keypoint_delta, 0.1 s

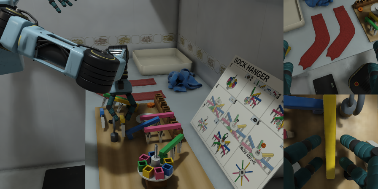R -73 477 869, 5 93 -37, -99 0 -13, 25, tips 19 -20 131, 19 21 131, -19 20 131, -19 -20 131. L -330 135 1271, 68 73 -3, -14 9 -99, 112, tips 19 66 131, 19 -66 131, -19 -66 131, -19 66 131. Base. Camera 1339, 0 41 91, 100 0 0

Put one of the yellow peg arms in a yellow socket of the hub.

R500500500493500499507500501t500505500i500494500m500495500r500504500 L500500500500500500500500500 B500500500
